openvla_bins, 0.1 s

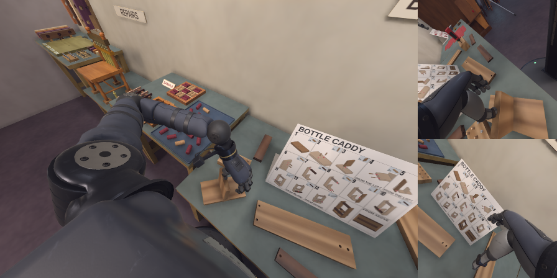R 546 200 265, 0 63 77, 20 -76 62, 96, tips 15 -12 123, 21 106 124, 4 106 125, -13 107 122, -28 104 102. L 87 165 519, -3 60 80, -71 -58 41, 46, tips 15 -16 125, 21 -77 125, 4 -77 125, -12 -78 122, -28 -79 109. Base. Head 40 51. Camera 648, 0 -64 -77

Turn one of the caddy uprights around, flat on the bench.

128 128 128 128 128 128 255 128 128 128 128 128 128 128 128 128 128 128 128 128 128 128 128 126 125 128 128 128 110 128 128 128 128 128 128 128 128 128 128 128 128 128 128 128 128 128 128 128 128
